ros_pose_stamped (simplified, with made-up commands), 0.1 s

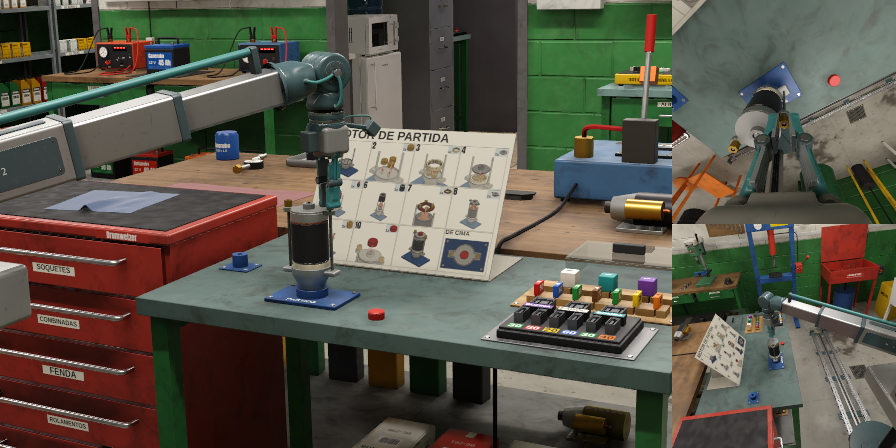R 449 669 1073, 0 0 -100, 87 -49 0, 12. Base. Camera 1421 -1046 1480, -48 85 -22, 88 48 -3
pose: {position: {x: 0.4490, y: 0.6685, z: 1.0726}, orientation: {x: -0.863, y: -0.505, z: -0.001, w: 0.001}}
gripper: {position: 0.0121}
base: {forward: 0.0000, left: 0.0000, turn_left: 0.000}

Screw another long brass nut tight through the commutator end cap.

pose: {position: {x: 0.4492, y: 0.6686, z: 1.0728}, orientation: {x: -0.976, y: -0.217, z: -0.001, w: 0.000}}
gripper: {position: 0.0002}
base: {forward: -0.0002, left: 0.0000, turn_left: 0.000}
